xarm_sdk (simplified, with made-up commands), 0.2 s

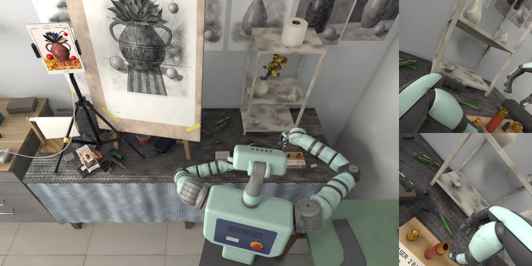R 592 -150 163, 0 0 -100, 97 26 0, 34, tips 13 16 105, 20 62 105, 5 63 105. L 533 -30 131, 32 -90 -29, -94 -34 0, 81, tips 13 10 103, 18 -89 104, 3 -90 105. Base. Camera -495 66 1382, 64 16 -75, 25 -97 0
right.set_servo_cartesian([592.0, -150.5, 163.1, 180.0, 0.0, 105.0])
right.set_gripper_position(353)
right.move_thumb(12.7, 16.4, 104.6)
right.move_index(19.7, 62.2, 105.2)
right.move_middle(5.5, 62.9, 105.1)
left.set_servo_cartesian([533.2, -30.0, 130.8, -179.7, -72.9, -70.7])
left.set_gripper_position(850)
left.move_thumb(12.7, 10.3, 103.3)
left.move_index(17.8, -89.0, 104.3)
left.move_middle(3.4, -89.5, 105.2)
base.move(0.0, 0.0, 0.0)

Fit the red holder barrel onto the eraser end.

right.set_servo_cartesian([592.1, -150.2, 140.4, 179.9, -0.1, 105.0])
right.set_gripper_position(356)
right.move_thumb(12.8, 16.1, 104.7)
right.move_middle(5.4, 62.2, 105.4)
left.set_servo_cartesian([533.3, -30.7, 120.1, -179.8, -72.9, -70.6])
base.move(0.1, 0.0, 0.0)
